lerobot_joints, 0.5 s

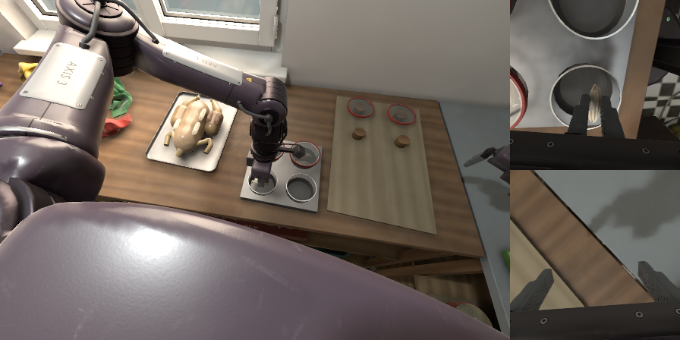R joints 98 60 -118 71 -59 0 131, 580 -500 123, 25 -13 -96, -48 -88 0, 110. L joints 92 27 -117 103 -65 5 83, 387 97 61, -17 -2 -99, -98 -14 17, 14. Torso joints 750. Base. Camera 117 20 661, 44 16 -88, 34 -94 0
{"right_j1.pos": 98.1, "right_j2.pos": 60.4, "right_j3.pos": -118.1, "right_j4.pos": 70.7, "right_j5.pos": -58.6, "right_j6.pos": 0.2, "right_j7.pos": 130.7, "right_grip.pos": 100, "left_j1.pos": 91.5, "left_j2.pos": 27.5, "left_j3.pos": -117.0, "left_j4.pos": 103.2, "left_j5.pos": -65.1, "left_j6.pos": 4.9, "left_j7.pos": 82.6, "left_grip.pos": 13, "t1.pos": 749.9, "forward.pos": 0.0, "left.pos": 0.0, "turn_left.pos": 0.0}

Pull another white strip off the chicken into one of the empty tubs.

{"right_j1.pos": 97.9, "right_j2.pos": 60.4, "right_j3.pos": -118.1, "right_j4.pos": 70.6, "right_j5.pos": -58.4, "right_j6.pos": 0.2, "right_j7.pos": 130.8, "right_grip.pos": 100, "left_j1.pos": 87.3, "left_j2.pos": 25.6, "left_j3.pos": -118.9, "left_j4.pos": 99.7, "left_j5.pos": -62.2, "left_j6.pos": 2.3, "left_j7.pos": 81.2, "left_grip.pos": 22, "t1.pos": 751.0, "forward.pos": 0.0, "left.pos": 0.1, "turn_left.pos": 0.0}
